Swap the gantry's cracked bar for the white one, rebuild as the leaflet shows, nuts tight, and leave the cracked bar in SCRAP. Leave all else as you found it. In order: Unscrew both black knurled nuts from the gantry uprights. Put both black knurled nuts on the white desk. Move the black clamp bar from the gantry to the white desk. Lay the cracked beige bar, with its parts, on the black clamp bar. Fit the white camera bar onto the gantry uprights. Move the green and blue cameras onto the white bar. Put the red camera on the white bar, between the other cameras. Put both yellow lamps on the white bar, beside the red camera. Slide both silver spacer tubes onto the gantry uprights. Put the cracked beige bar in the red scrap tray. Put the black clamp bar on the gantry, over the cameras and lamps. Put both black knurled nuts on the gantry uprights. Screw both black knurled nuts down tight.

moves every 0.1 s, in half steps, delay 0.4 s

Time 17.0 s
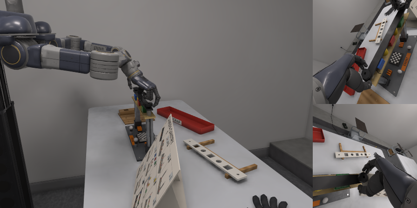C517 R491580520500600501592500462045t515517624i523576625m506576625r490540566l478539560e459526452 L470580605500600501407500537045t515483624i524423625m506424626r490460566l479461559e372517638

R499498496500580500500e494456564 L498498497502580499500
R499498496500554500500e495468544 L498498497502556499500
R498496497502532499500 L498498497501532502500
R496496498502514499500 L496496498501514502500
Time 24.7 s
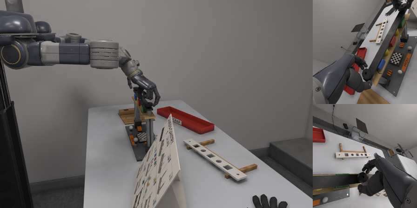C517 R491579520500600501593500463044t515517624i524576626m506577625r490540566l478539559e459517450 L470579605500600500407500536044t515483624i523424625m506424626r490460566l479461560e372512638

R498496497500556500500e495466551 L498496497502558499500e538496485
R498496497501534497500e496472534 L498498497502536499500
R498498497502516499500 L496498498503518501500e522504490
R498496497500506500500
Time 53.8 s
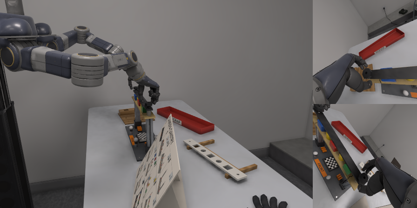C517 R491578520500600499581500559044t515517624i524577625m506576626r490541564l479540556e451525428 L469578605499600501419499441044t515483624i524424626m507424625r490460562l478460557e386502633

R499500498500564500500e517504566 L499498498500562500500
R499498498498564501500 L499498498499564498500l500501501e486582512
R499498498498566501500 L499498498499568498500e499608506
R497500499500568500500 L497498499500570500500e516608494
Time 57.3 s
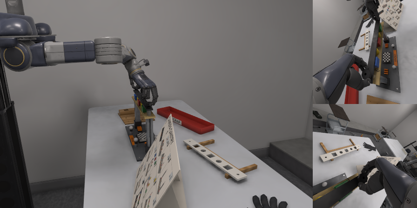C517 R492578521500600500580500440029t516524624i524568626m506567625r491540564l479540557e460514460 L470578605500600500420500560027t514475624i524435625m506432625r490460564l479461557e374526637

R497500499500424500500r500501497l500501498e478496431 L497498499500424500500
R497500499501424502500l500501498 L497498499499422498500r500499497l500500498
R496500498501424502500r500501498l500501498 L499498498499422498500
R496500498500426500500e478502452 L500498500500424500500
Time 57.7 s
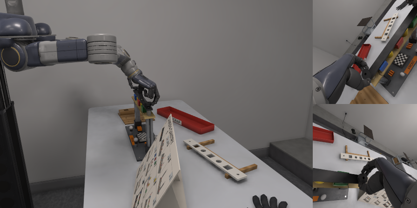C517 R492578520501600500600499492028t516524624i524568625m506567625r490540560l479540555e458512445 L470578605500600501400500509027t514475624i524435625m506432625r490460561l479460555e372516638

R499500498500426500500 L500498500500426500500t502486497i498508498m500507498r499499499l500499499
R499500498500428500500r500501499l500500499 L497498499500428500500t502485497
R499498498502432499500 L497498499500430500500e567506467
R499498498502432499500 L497498499500432500500i499509498r500499499l500499499
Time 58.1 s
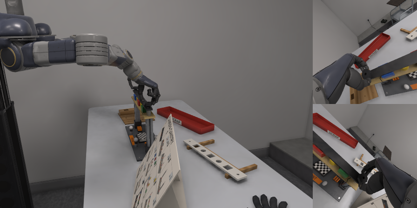C517 R491578520500600500588500547028t516524624i524567625m506567625r490541557l478542552e453512431 L469578605500600501411500453027t515475624i524434625m506432625r490459558l479460552e380515636

R497498499499428498500e503574512 L497498499501428502500
R496498501499422498500e508594531 L497498499501422502500e563514454
R497498499500418500500e512586550 L496500498500422500500e561490455
R497500499500418500500t499517496r500501499 L496500498500422500500
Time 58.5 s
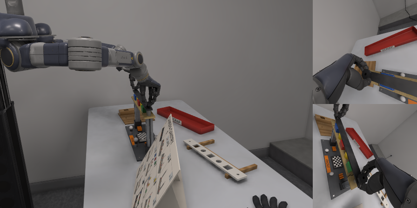C517 R492578520500600500557500582028t516524624i524567625m506567625r490542557l478542551e450515425 L470578605500600500443500418026t515475624i524434625m506432625r490458557l479459552e394516630

R497500499499428498500 L497498499500430500500
R497498499499450498500e513498537 L497498499500450500500e537444461
R497498499499470498500 L497498499500472500500e527426468
L497498499502488499500t502485496m500508497r500499500
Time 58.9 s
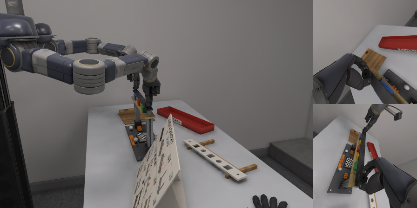C517 R492578520500600501499499600028t516524624i524567625m507567625r490542556l478542551e451532430 L470578605499600500502500400026t515475624i524435626m506432625r490458556l478458551e407517622

hold
R497500499500500500500 Lt502484496
hold
hold
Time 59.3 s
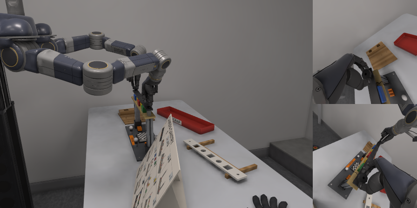C517 R492578520501600501460499592028t515524624i524567625m507567625r490543556l478542551e455534440 L470578605499600500540500408026t515475624i524435626m506432625r490458556l478458551e414510615

hold
hold
L496498501
hold
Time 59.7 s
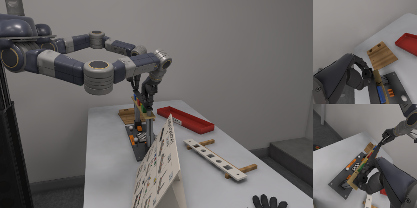C517 R492578520500600501459499591028t515524624i524567625m507567625r490543556l478542551e455534440 L470578605499600501541501409026t515475624i524435626m506432625r490457556l478458551e414509615

R497500499
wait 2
R497500499500502500500t500511498i500495499m500495499 L497498499500502500500t501490498i499505499m500505499
R497500499500508500500t500502500i500499500m500499500 L497498499500508500500t500498500i500501500m500501500e501484497
R497500499500524500500t500499500i500501500m500501500 L497498499500524500500t500501500i500499500m500499500e496472501
R497500499500542500500t500498500i499503500m500503500 L497498499500542500500t500502500i500498500m500497500
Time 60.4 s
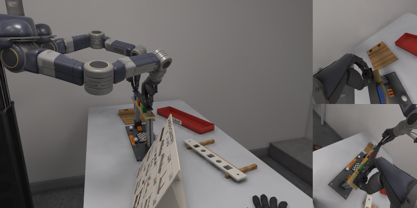C517 R492578520500600501459499591028t515525624i524567625m507567625r490543556l478542551e455534440 L470578605499600500541501409026t515475624i524435626m506432625r490457556l478458551e414509615

R497500499500564500500t501497500i500504500m500504500e480498451 L497498499500564500500t499503500i500496500m500496500e471476524
R497498499502582499500t501494500i500507500m500507500r500499501l500499501 L497498499500582500500t499506500i500491500m500494500r500501501l500501501
R494496499502586499500t501494500i500506500m500507500r500499502 L496498501500586500500t499508500i500491500m500495500r500500503l501503503
R496496501502584499500t500496500r500499505l501498505 L496498501500582500500t499505500m500496500r500501504l500501504
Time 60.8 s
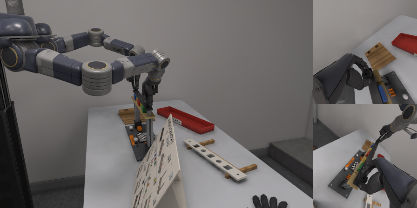C517 R492578520500600501471500596030t514523625i524568626m507568626r490543556l478542551e454534438 L470578605499600500529501404029t516476625i524433626m506431625r490457556l478458551e413506615

R497498502500580500500t500499500i500502500r500499504l501499504 L497498499500580500500t500502500r500503505l500501503
R498498501501580502500r500499507l501499506 L500500500500578500500t500499500r500502506l500500505
R500498500501580502500 L500500500499578498500e428524543
R500498500500584500500r500499505l501499504 L497500499497582499500r500499503l501500504e421536543
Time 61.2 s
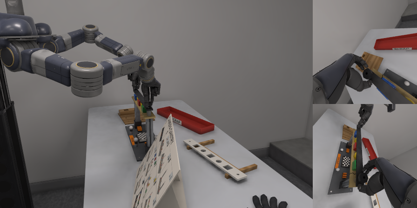C517 R491578520501600500529499596043t515517625i524575625m507576626r490542557l478541551e450532427 L469578605499600501471501404043t515483625i524425626m506425625r490458558l479460553e404501622

R498498501500590500500r500500502l500500502 L497498499498588501500r500500502
R498498501502588499500l500500501 L497498499500586500500
R500498500502578499500r500500501 L497500499499576498500e458506513
R501500497500568500500 L497500499499568498500
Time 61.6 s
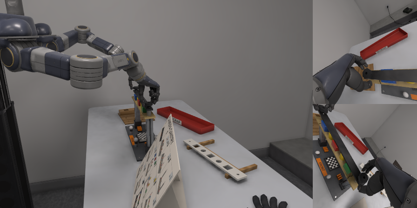C517 R491578520500600500578500563045t515517625i524576625m507577626r490541564l479540558e450527426 L469578605499600501422500438045t515483625i524423626m507424625r490460564l478461558e389502631

R499500498498564501500 L500498500500564500500
R499500498498564501500 L500498500500564500500
R499498498500564500500e513506566 L499498498499564498500e494578506
R497500499500566500500 L499498498500566500500e504604499
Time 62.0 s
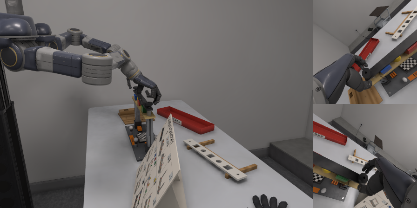C517 R491578521501600501600499507045t515517625i524576625m507577626r490541566l478539559e455527438 L469578605499600501400500494044t515483625i524423626m507424625r490460566l479461559e376505636

R496500498500570500500e508500569 L497498499502570499500
R496500498501570502500e507476565 L496500498502572499500
R501498497500554500500e506462549 L498500497502556499500e539530486
R501498497500534500500e503470529 L499498496500536500500
